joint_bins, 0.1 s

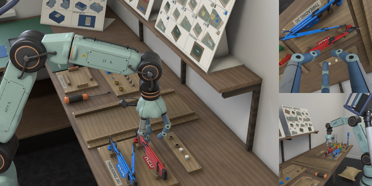R joints 20 7 87 5 72 -51, 472 -152 118, 1 -1 -100, 87 49 0, 32, tips 0 -24 147, 21 12 147, -21 12 147. Torso joints 25. Base. Camera 73 -1149 952, 29 80 -53, 93 -36 -4

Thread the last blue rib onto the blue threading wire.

132 120 140 129 125 111 58 128 128 128 128 128 128 128 128 128 128 128 128 128
